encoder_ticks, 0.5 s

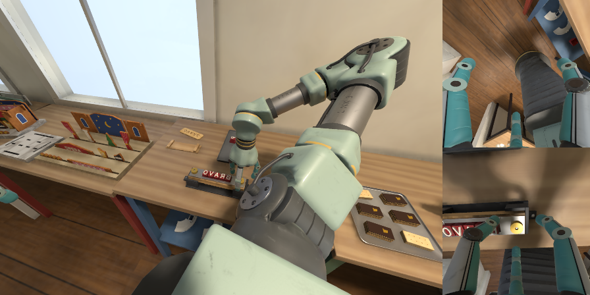R joints 39 120 -62 141 -109 70 28, 183 -464 90, 0 0 -100, -94 35 0, 76, tips 0 -42 154, 41 24 153, -41 24 153. L joints 119 16 -90 90 -104 121 -56, 451 29 318, 0 0 -100, 0 -100 0, 142, tips 0 82 147, 71 -41 147, -71 -41 147. Torso joints 348. Base. Head -62 39. Camera 64 -78 553, 36 -68 -64, -89 -47 0
2489,3414,1338,3653,808,2848,2371,76,0,-42,154,41,24,153,-41,24,153,3397,2233,1026,3073,867,3424,1416,142,0,82,147,71,-41,147,-71,-41,147,348,0,0,2048,1339,2495

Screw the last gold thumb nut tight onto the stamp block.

2489,3414,1338,3653,808,2848,2371,45,0,-28,149,27,16,151,-27,15,151,3397,2233,1026,3073,867,3424,1416,142,0,82,147,71,-41,147,-71,-41,147,348,0,0,2048,1340,2495
